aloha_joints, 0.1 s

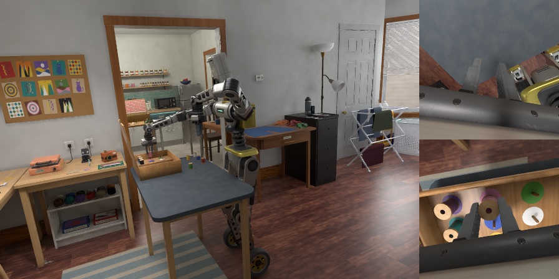R joints 78 39 -91 44 -103 77 -89, 573 -437 910, 2 -21 -98, -99 -11 0, 29. L joints 135 42 -118 126 119 -76 29, 326 145 1121, 0 0 -100, -68 -73 0, 26. Torso joints 479. Base. Camera 817 1611 1416, -35 -91 -21, -93 37 -7
[2.349, 0.735, -2.058, 2.198, 2.075, -1.325, 0.515, 0.23, 1.353, 0.687, -1.590, 0.764, -1.793, 1.339, -1.548, 0.26, 0.479, 0.000, 0.000, 0.000]

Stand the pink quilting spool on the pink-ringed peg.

[2.349, 0.735, -2.058, 2.198, 2.075, -1.325, 0.514, 0.23, 1.342, 0.685, -1.590, 0.761, -1.794, 1.327, -1.546, 0.18, 0.479, 0.000, 0.000, 0.000]
